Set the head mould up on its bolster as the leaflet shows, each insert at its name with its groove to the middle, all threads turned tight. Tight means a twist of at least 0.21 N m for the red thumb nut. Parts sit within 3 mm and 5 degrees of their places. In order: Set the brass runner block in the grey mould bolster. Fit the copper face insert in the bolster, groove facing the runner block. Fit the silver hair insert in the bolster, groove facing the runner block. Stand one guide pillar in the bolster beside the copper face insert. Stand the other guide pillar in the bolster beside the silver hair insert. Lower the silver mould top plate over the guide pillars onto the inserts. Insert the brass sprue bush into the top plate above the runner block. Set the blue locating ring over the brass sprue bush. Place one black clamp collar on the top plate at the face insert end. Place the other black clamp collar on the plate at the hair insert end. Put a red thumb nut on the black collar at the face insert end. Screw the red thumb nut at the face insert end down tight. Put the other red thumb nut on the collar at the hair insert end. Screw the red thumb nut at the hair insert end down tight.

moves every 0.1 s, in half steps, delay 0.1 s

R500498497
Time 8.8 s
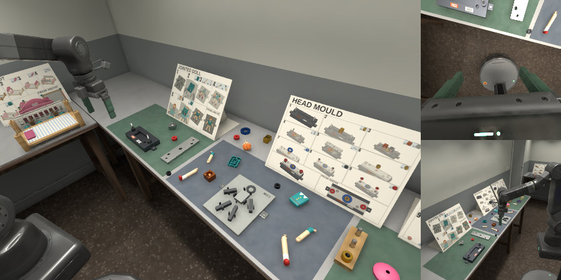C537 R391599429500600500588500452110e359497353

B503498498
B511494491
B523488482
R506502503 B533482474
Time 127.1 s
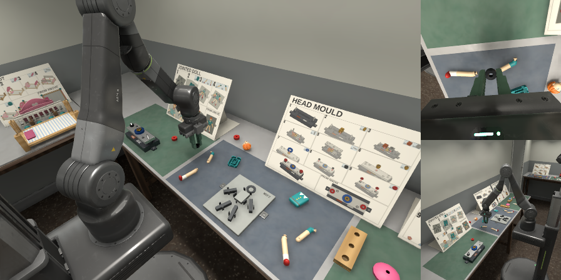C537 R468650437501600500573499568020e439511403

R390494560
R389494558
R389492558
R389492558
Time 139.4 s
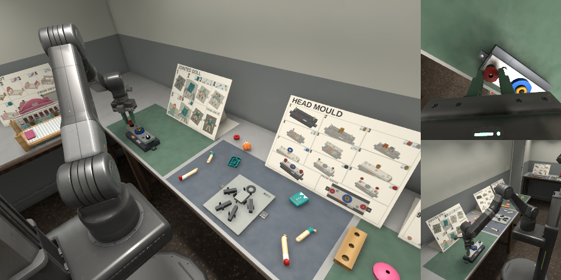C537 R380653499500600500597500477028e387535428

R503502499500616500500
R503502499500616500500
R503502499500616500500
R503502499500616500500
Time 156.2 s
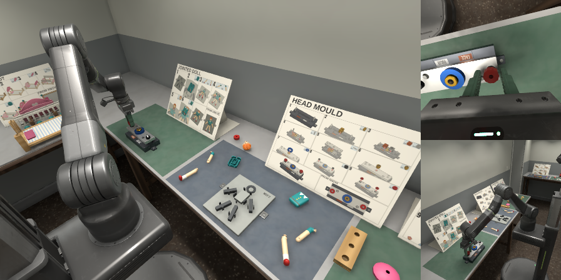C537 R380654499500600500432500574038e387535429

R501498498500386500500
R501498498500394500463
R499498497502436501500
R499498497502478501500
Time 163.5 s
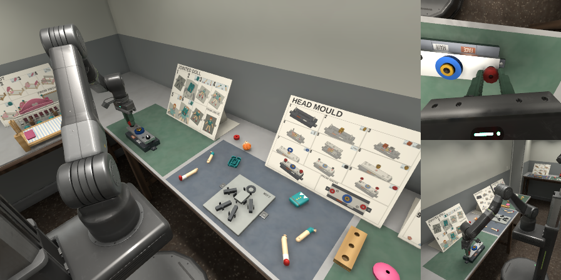C537 R380655499500600500419500558028e387535429

R501498498500594500500
R501498498500610500500
R501498498500612500500
R501498498500612500500
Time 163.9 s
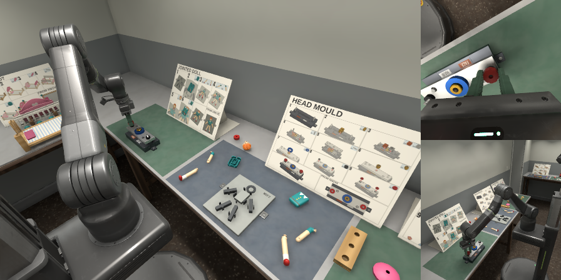C537 R380655499500600500473500596028e387535429

R501498498500610500500
R501498498500610500500
R501498498500612500500
R501498498500612500500
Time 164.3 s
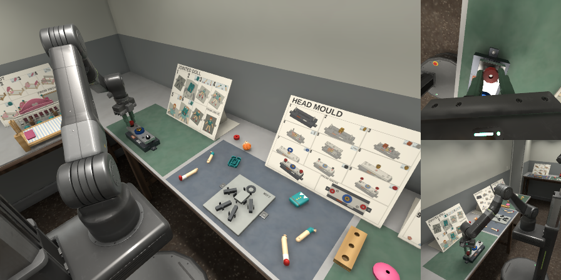C537 R380655499500600500555500584028e387535429

R501498498500610500500
R501500498500610500500
R501500498500606500500
R501498498500580500500
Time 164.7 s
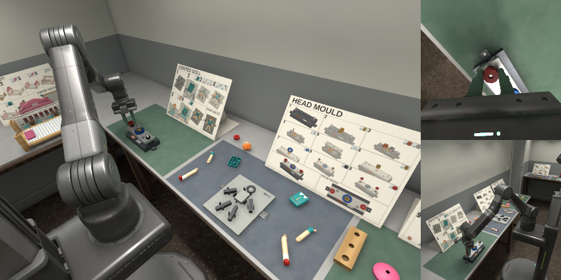C537 R380655499500600500599500515028e387535429

R501498498500552500500
R501498498500540500500
R501498498500536500500
R501498498500536500500
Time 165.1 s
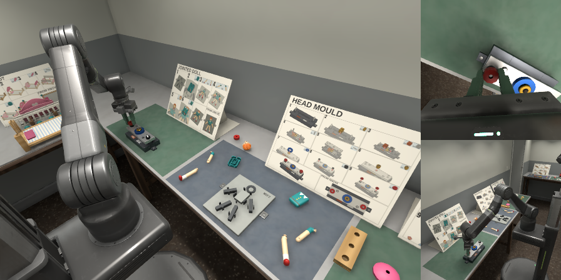C537 R380655499500600500596500474028e387535429

R501498498500538500500
R501498498500542500500
R501498498500544500500
R501498498500546500500
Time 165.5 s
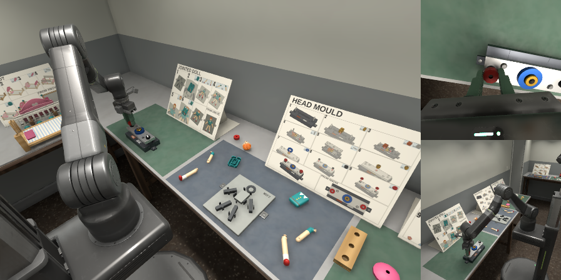C537 R380655499500600500584500446028e387535429

R501498498500548500500
R501498498500548500500
R501498498500548500500
R501498498500550500500
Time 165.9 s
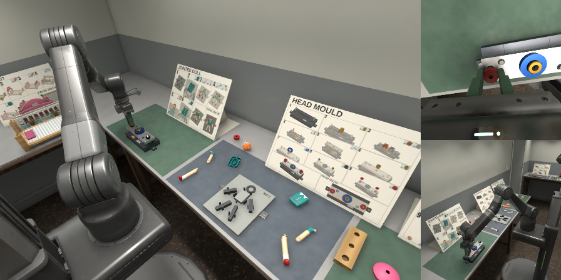C537 R380655499500600500559500419028e387535429

R501498498500546500500
R501498498500534500500
R501498498500498500500
hold
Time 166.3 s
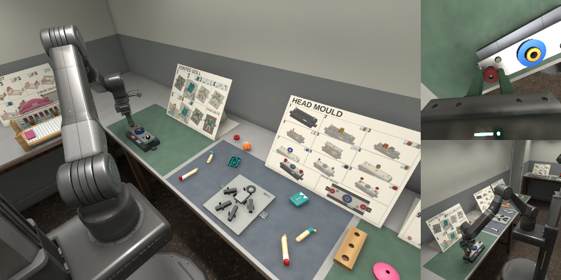C537 R380655499500600500536500407028e387535429

hold
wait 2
R501498498500506500500
R501498498500516500500
R501498498502522501500
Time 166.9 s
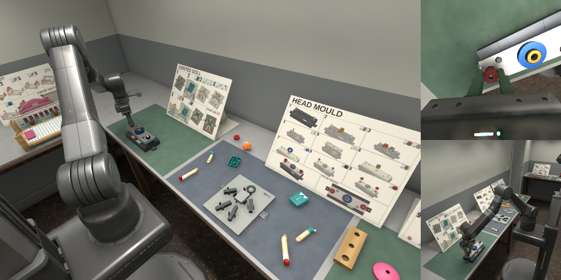C537 R380655499500600500539500408028e387535429

R501498498502522501500
R499498497500514500500
hold
R499498497500504500500
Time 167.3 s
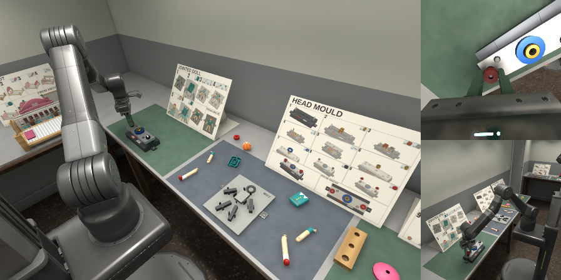C537 R380655499500600500527500404028e387535429

hold
R501498498500502500513
hold
hold
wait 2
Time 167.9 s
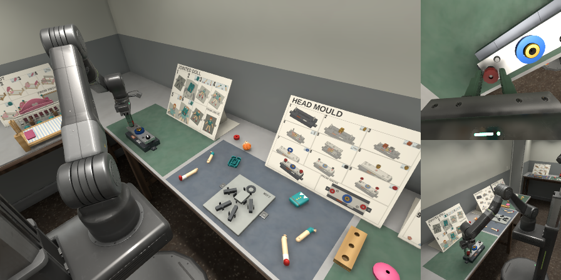C537 R380655499500600500527500404041e387535429

hold
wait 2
R504486497500498500510
R511472497500492500500
R532456495502478501500
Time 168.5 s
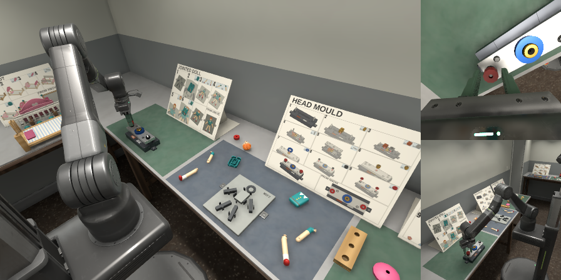C537 R380653499500600500528500404041e387535428

R555446491500462500500
R580452482500450500500
R598472474500442500500
R606490464501440498500
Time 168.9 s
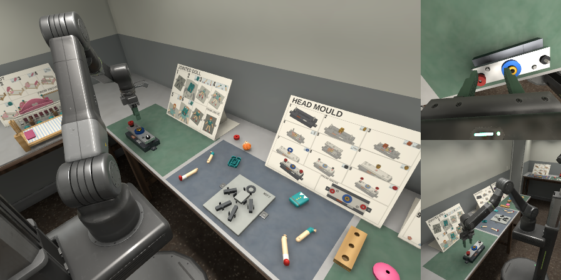C537 R395643496500600500556500417051e394527424

R607504458501440498500
R609510455498442499500
R611510456498444499500
R608510456501444498500
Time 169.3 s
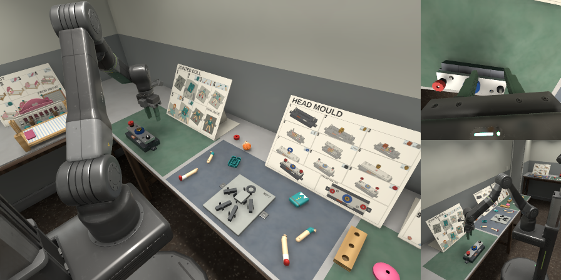C537 R422644486500600500589500455051e410521420

R609510455501442498500
R609510455500442500500
R609510455500444500500
R607510454499442497500
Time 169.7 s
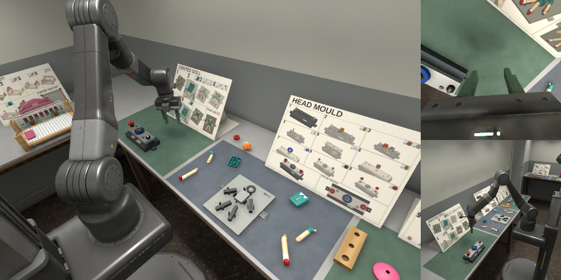C537 R443647478499600500600501492051e420520419

R609510455499442497500
R609510455501444498500
R609510455501444498500
R607510454501442498500
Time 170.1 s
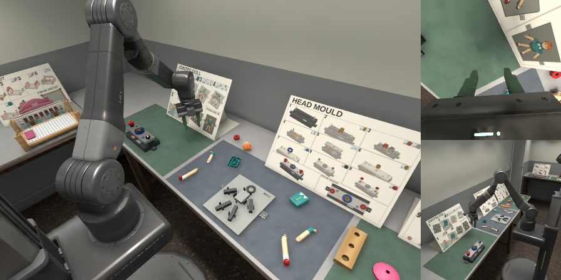C537 R468649468500600501594500535051e434520417

R608510456500442500500
R608510456498442499500
R606510460499444497500
R601510482501446498500
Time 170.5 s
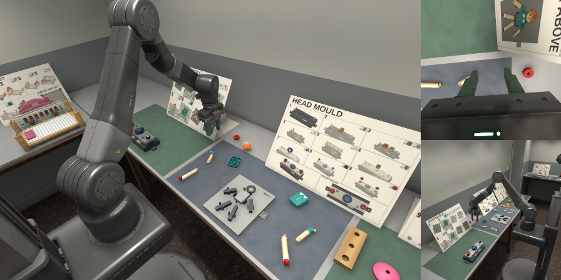C537 R492652459500600500570500572051e448523415

R592512507501448498500
R577514538501452498500
R562514554498460499500
R540514544498474499500
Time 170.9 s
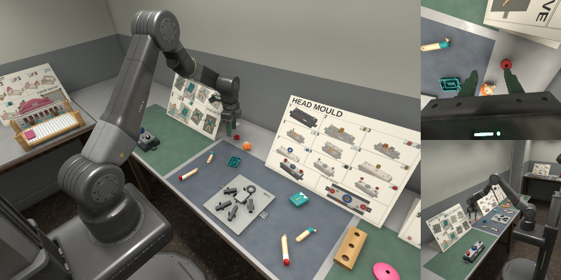C537 R511655463500600500538500592051e460531416

R518512526501486498500
R506504510
R503500504
hold
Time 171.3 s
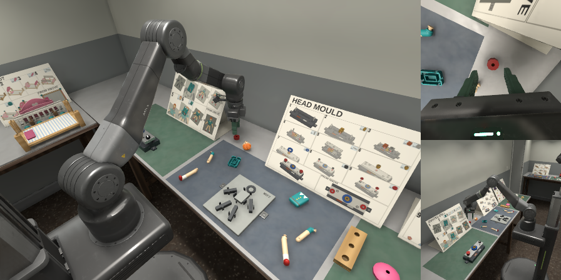C537 R515657468500600500529500596051e464538420

hold
R498498499
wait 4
R498498499
hold
hold
hold
R500514500500498500500
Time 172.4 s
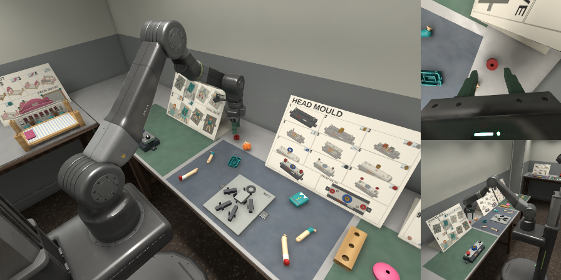C537 R515658469500600500530500596051e464538421

R499532502
R499550502
R499554502
R500540500
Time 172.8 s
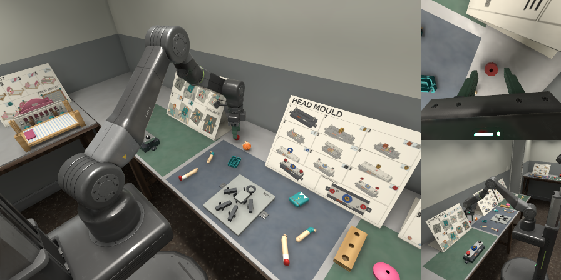C537 R515666470500600500529500596051e465542423

R498522499
R499508497
hold
hold
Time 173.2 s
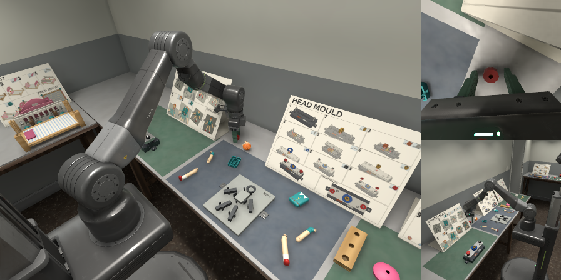C537 R515671470500600500529500596051e466546425

R498498499500498500460
R498498499500498500460
R499500497500500500460
hold
R501498498500500500460
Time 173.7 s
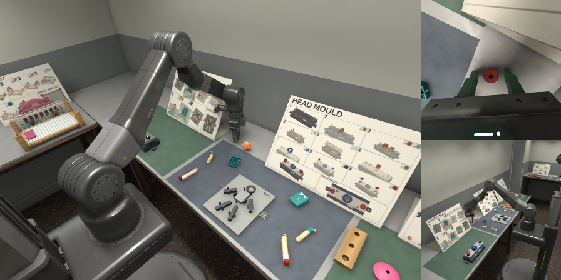C537 R515671470500600500528500596048e466547425

R500498500502500501472
hold
hold
hold
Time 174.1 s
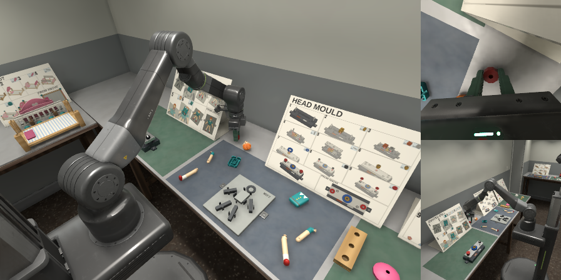C537 R515671470500600501528500596028e467547425

hold
R498484492500498500500
R495468484500494500500
R487446466500484500500
R475434450500474500500
R452436451500464500500
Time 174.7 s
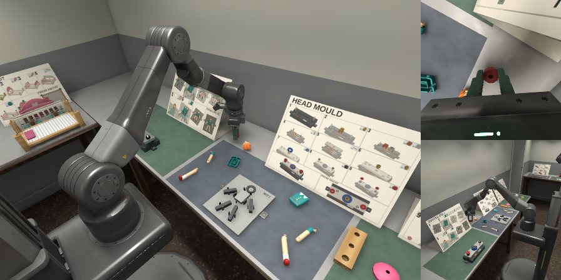C537 R514664466500600501522500598028e465540421

R427450462500458500500
R402468483498454499500
R386482499498452499500
R378488506500452500500
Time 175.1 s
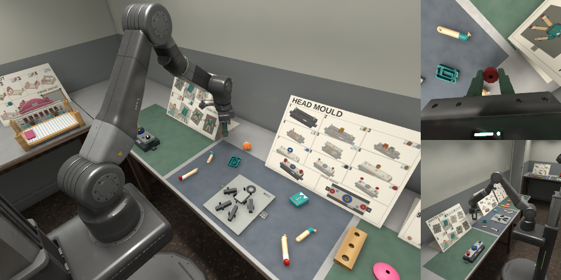C537 R499653458500600501491499600028e454526414

R375488507501452503500
R375486507499452502500
R377488508500452500500
R377488508502452501500
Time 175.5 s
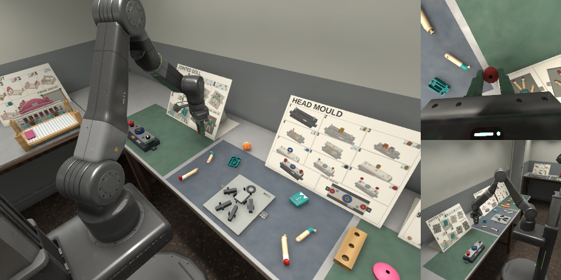C537 R471651460500600500455500589028e438519414

R378488511501452503500
R377490513499454502500
R378490515499456502500
R377490517499456502500
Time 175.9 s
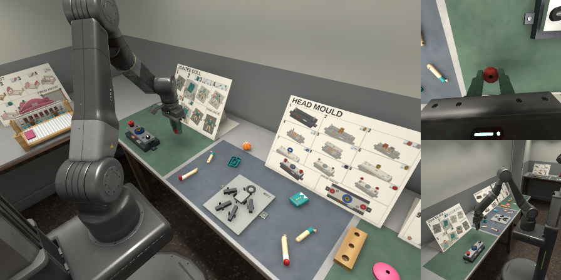C537 R444649463500600500426500567028e422515413

R379492516502458501500
R391498516502462501500
R407502511499466502500
R439506508499478502500
